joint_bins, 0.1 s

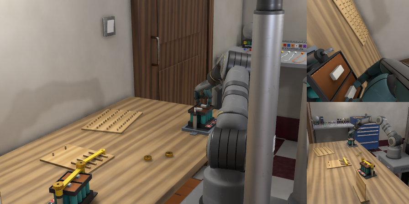R joints 76 45 15 62 25 49 -86, 363 -509 89, 1 -26 -96, 100 2 1, 13, tips 11 21 104, 12 57 105, 6 37 56. Torso joints 461. Base. Camera -253 848 573, 51 -81 -30, -85 -53 -3

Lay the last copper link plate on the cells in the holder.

127 127 127 125 127 131 130 50 128 128 128 128 130 128 128 128 128 128 128 128 128
